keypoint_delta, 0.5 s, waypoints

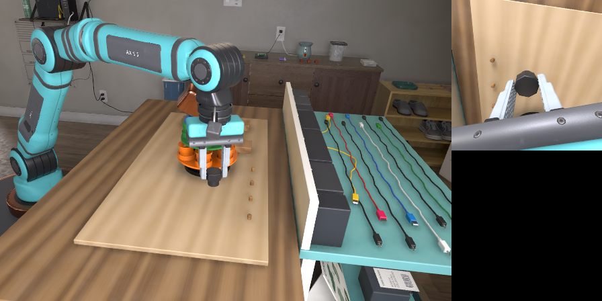R -12 360 609, 0 100 -1, -97 0 -23, 35. Camera 492, 2 45 89, 100 -4 0

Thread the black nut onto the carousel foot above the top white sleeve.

R490406608488499514512499486
